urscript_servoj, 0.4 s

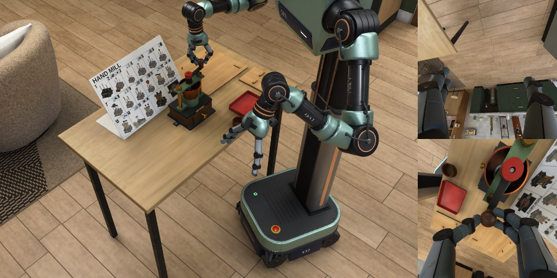R joints -10 40 118 44 -106 51, 344 -353 251, -9 5 -100, 84 -53 -10, 18, tips 0 -18 144, 12 18 147, -12 17 146. L joints 7 36 133 31 -108 -58, 470 332 411, 44 8 -89, -18 98 0, 126, tips 0 75 145, 12 -74 147, -12 -74 147. Torso joints 920. Base. Camera 847 1096 1382, -23 -64 -73, -93 36 -2
servoj([-0.1721, 0.6945, 2.0660, 0.7725, -1.8462, 0.8957]) # right
rq_move(218) # right
set_thumb([0.000, -0.018, 0.144]) # right
set_index([0.012, 0.018, 0.147]) # right
set_middle([-0.012, 0.017, 0.146]) # right
servoj([0.1262, 0.6265, 2.3164, 0.5339, -1.8841, -1.0104]) # left
rq_move(0) # left
set_thumb([0.000, 0.075, 0.145]) # left
set_index([0.012, -0.074, 0.147]) # left
set_middle([-0.012, -0.074, 0.147]) # left
set_torso([0.920])
set_base([0.000, 0.000, 0.0000])

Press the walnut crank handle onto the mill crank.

servoj([-0.1505, 0.6834, 2.0335, 0.7564, -1.8543, 0.7847]) # right
rq_move(247) # right
set_thumb([0.000, -0.006, 0.140]) # right
set_index([0.012, 0.005, 0.142]) # right
set_middle([-0.012, 0.006, 0.142]) # right
servoj([0.1272, 0.6237, 2.3118, 0.5317, -1.8828, -1.0140]) # left
set_base([0.000, 0.000, -0.0001])
